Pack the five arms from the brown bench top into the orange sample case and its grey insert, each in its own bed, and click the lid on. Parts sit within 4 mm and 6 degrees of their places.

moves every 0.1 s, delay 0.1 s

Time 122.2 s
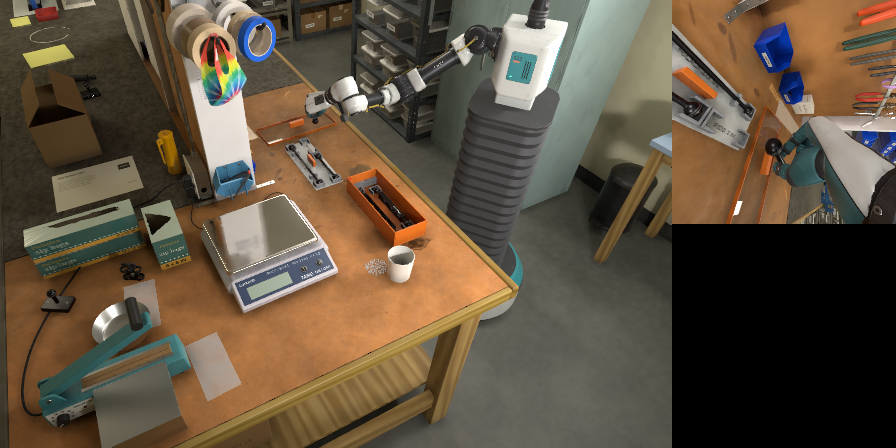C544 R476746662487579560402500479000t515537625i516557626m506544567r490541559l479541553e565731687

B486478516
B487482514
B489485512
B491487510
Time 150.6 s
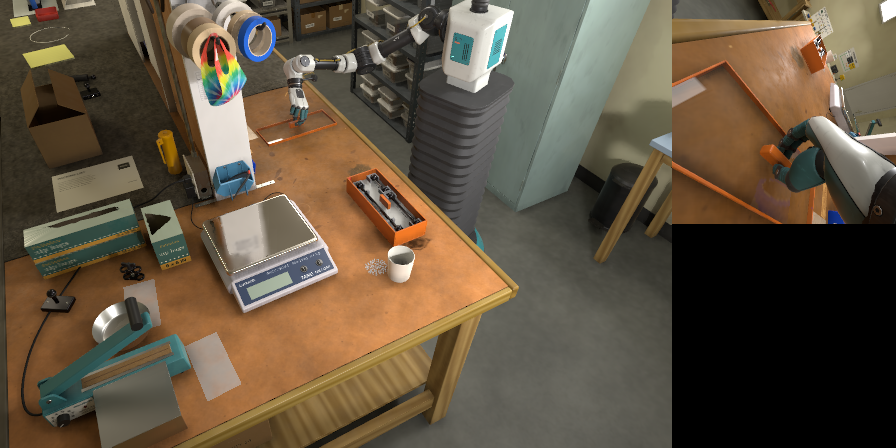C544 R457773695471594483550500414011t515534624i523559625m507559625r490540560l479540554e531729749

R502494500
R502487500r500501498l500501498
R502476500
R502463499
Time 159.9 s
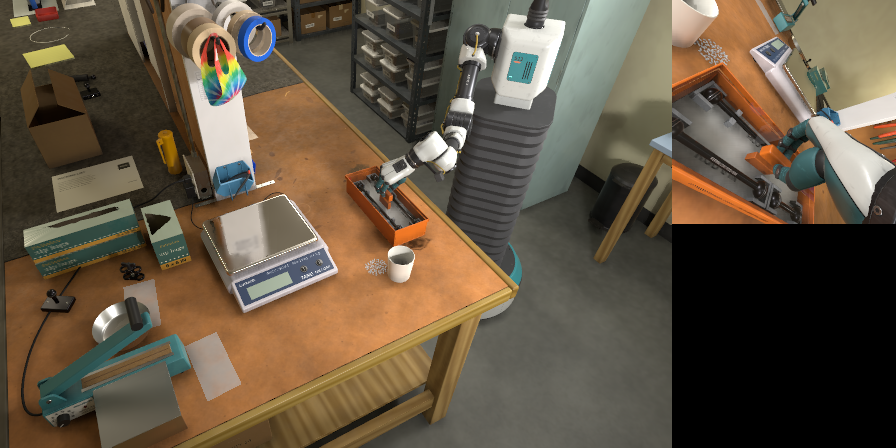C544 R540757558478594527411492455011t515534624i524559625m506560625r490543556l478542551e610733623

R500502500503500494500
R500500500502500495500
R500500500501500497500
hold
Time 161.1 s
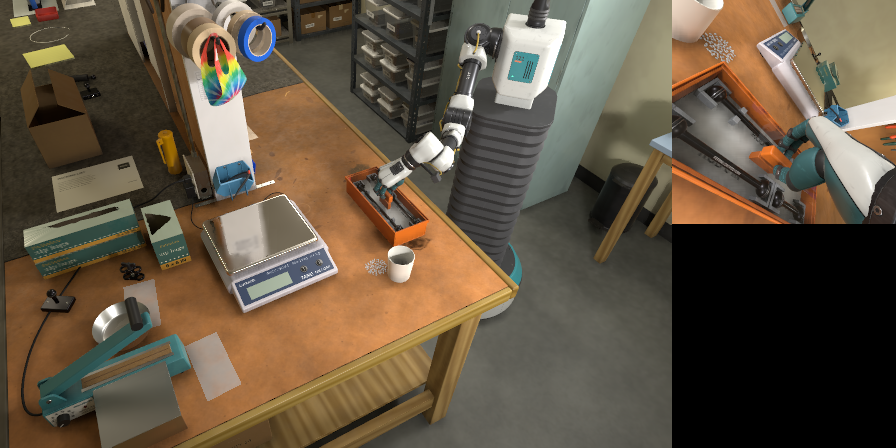C544 R540759557484594529411498455010t513533624i523558624m506559624r490543556l478542551e608729622

R501509500
R501505501
R501501501
R501497500
R501493500
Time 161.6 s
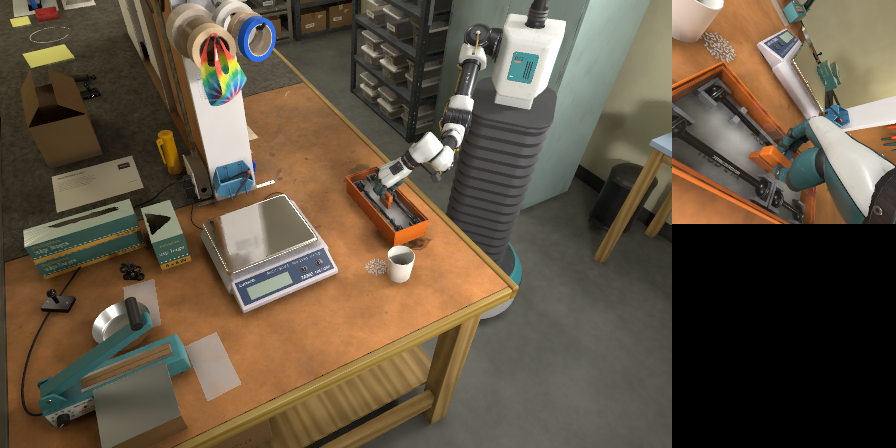C544 R540758557485594530411500455011t514533625i523558624m506559624r490543556l478542551e608729622

R502490500
hold
hold
hold
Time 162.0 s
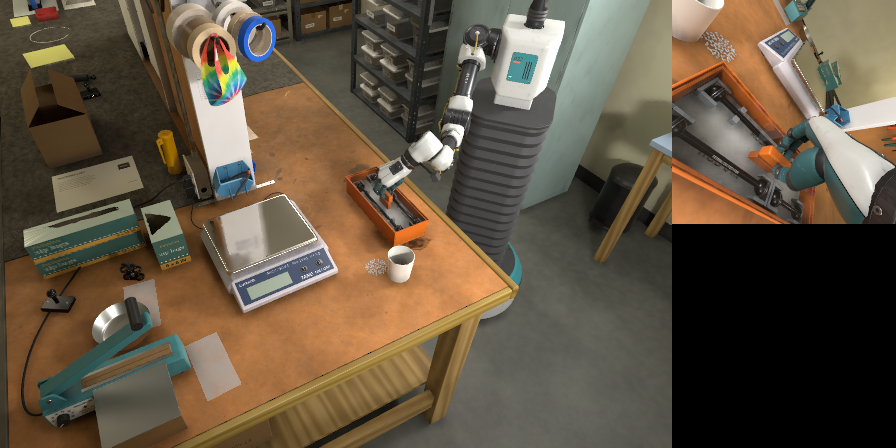C544 R540758557485594530411501455011t515533625i524559625m506559625r490543556l478542551e608729622

Rt500510497i499496499m500495498
R501492500t500499500i500499500m500499500
Rt500498500i500502500m500502500
Rt500496500i500504500m500504500
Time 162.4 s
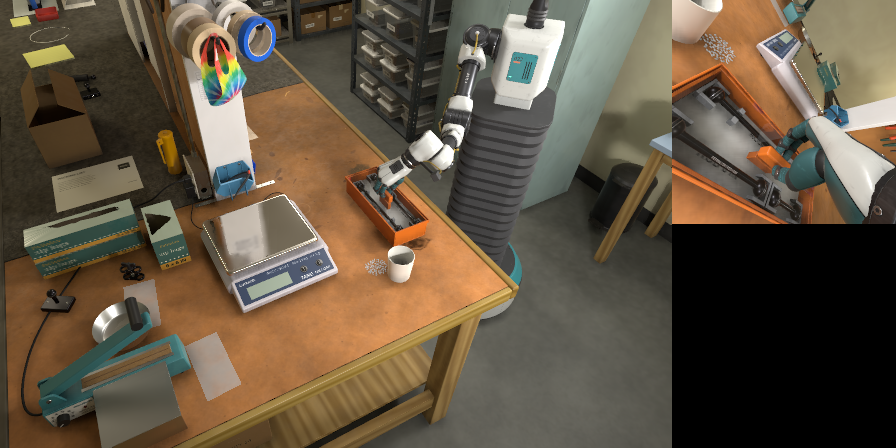C544 R540756557484594529411499455015t515530625i524560625m506560625r490543556l478542551e608729621

Rt500494500i500508500m500508500r500499502l500499501
Rt500495499i500506500r500498506l501497503
Rt500498499r500499504l500499504
Rr500499503l501499503
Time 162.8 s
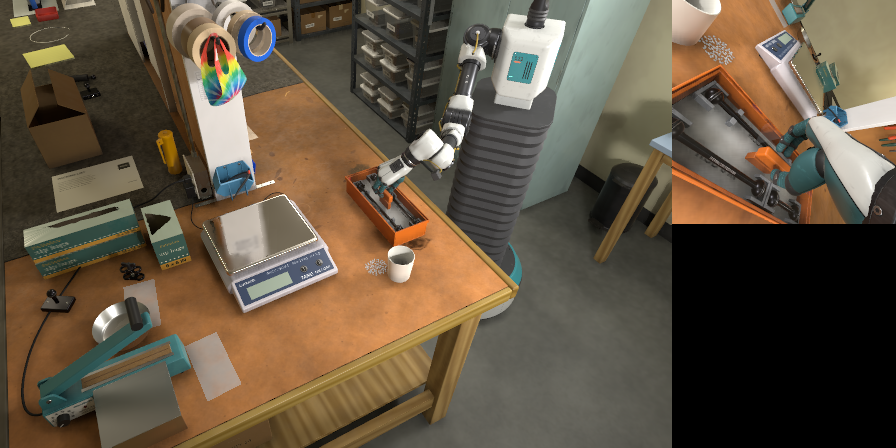C544 R540756557485594529411500455026t515525624i524566625m506567625r490541560l478540553e608729621

Rt500501500r500499505l501499506
Ri500501500
Rr500500504
hold
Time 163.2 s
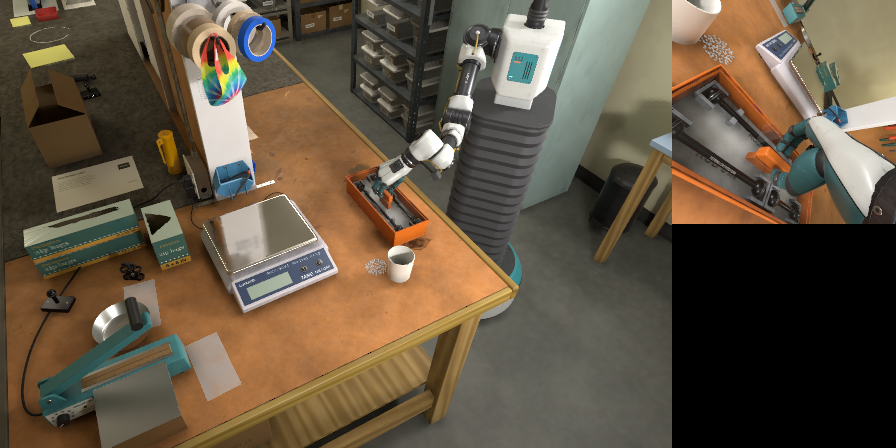C544 R540756557485594530411500455026t515526624i524567625m506567625r490540565l479539559e608729621

hold
R502485501t500488500i500512500m500512500
R502471501
R503459502
R505457504500500501500i500503500
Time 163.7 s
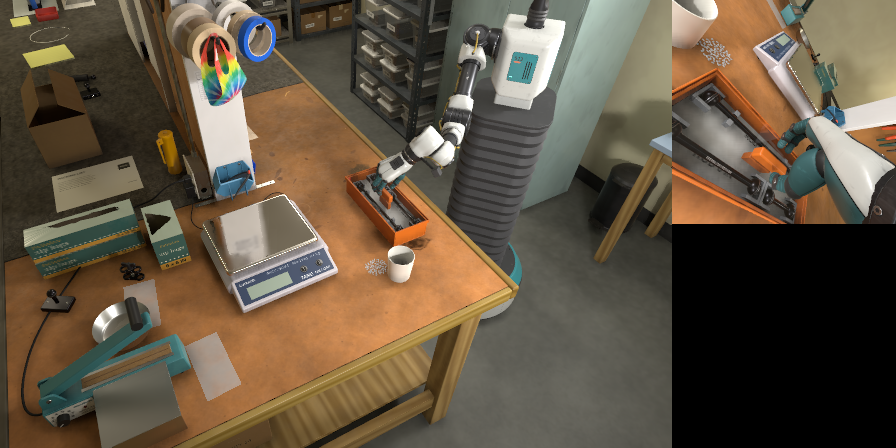C544 R540749557485594529411500455046t515516624i524578625m506578625r490540566l479539559e607726620

R510457508498500503500
R516460513496500505500
R522466518495500506500
R524468520494500507500
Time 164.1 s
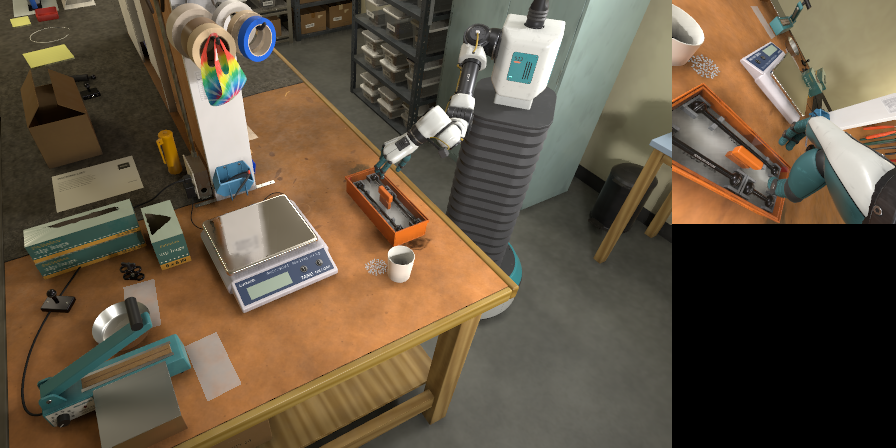C544 R545731562479595524411492455050t515514624i524579625m506579625r490540566l479539559e611728620

R524470521494500508500
R523472520494500507500
R515482513496501504500
R506492505
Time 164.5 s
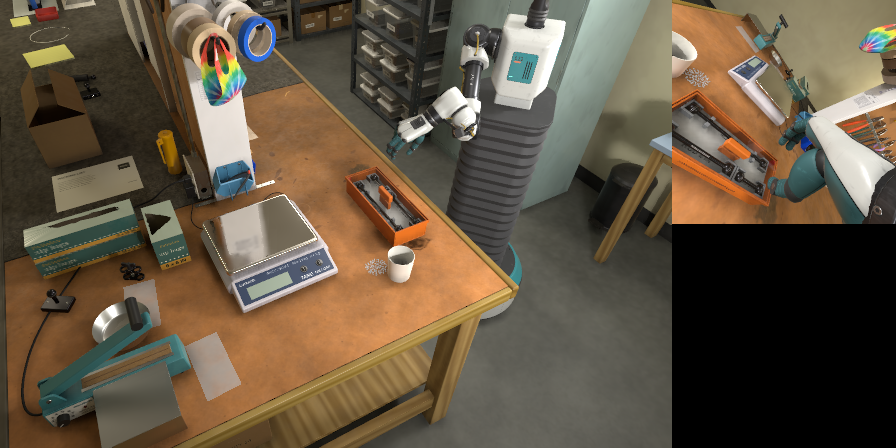C544 R553722569470594517412480456050t515514624i524579625m506579625r490540566l479539559e619733621

hold
hold
hold
hold
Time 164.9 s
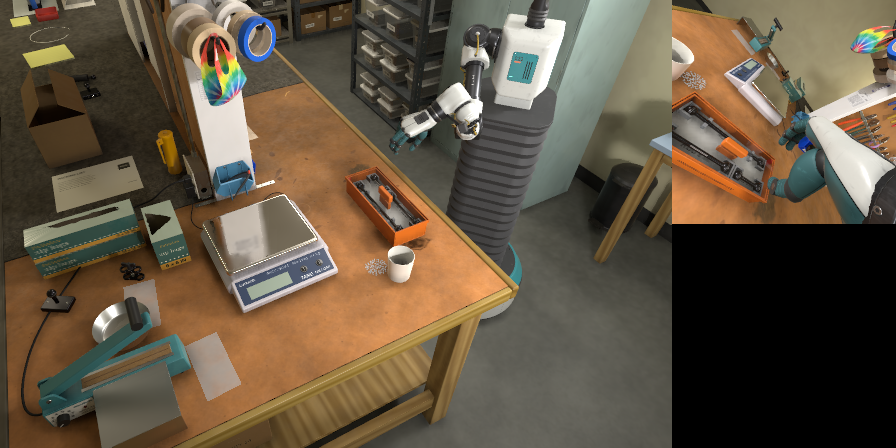C544 R553721569471594517412480457050t515514624i524579625m506579625r490540566l479539559e619733621

hold
R502498501
hold
hold
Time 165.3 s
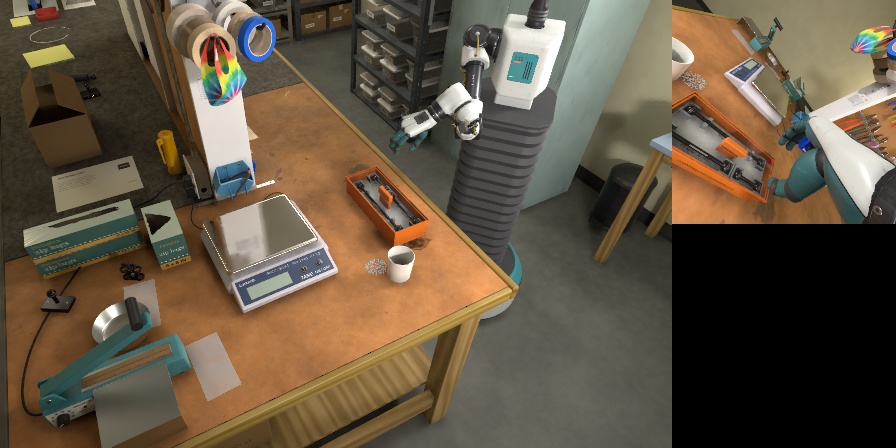C544 R553721569470594517412480457050t515514624i524579625m506579625r490540566l479539559e619733621

hold
hold
hold
hold
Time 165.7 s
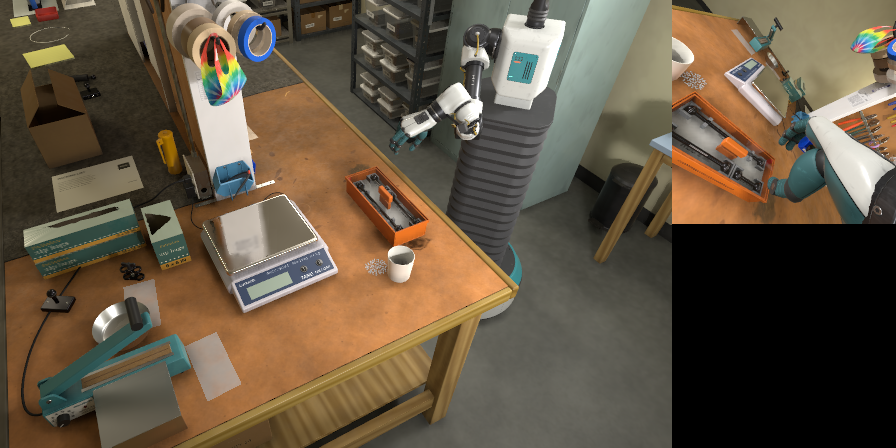C544 R553721569470594517412480457050t515514624i524579625m506579625r490540566l479539559e619733621

hold
hold
hold
hold
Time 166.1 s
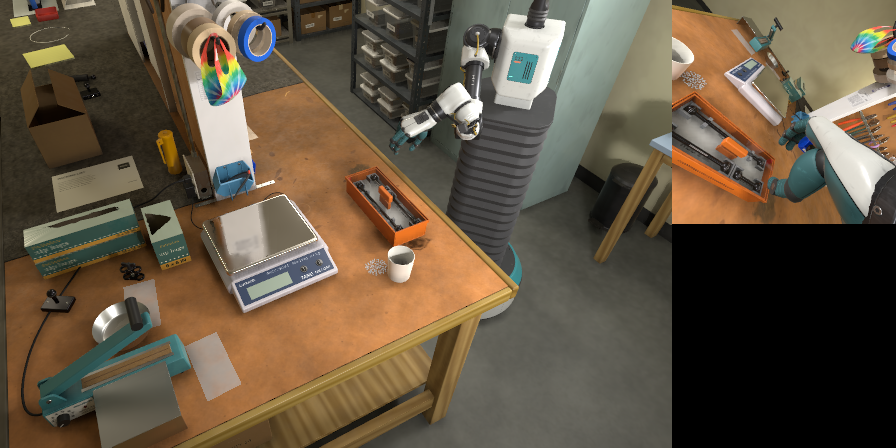C544 R553721569470594517412480457050t515514624i524579625m506579625r490540566l479539559e619733621

done
